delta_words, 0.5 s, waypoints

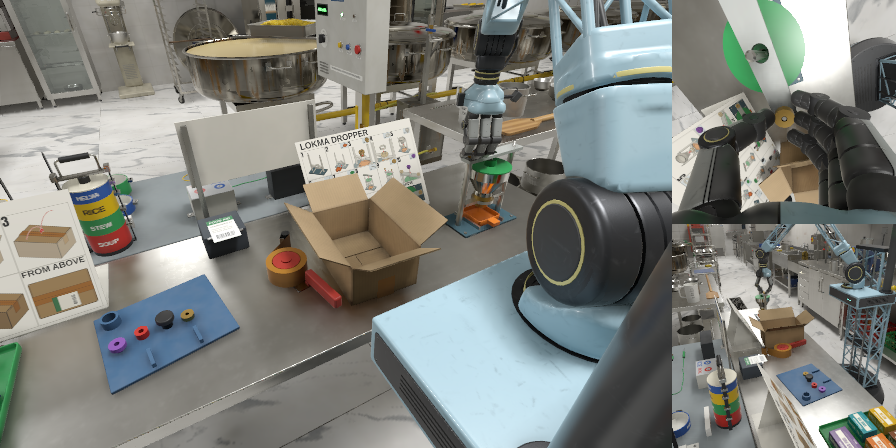R 369 407 966, 0 100 0, 7 0 -100, 24, tips 0 -24 175, 30 17 177, 0 24 178, -30 16 176. Camera 1470, -1 56 83, 100 3 0

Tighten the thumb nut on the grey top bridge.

R right 1 near 1 tipaway 0 open 12t500492500i500509501m500507500r500509501
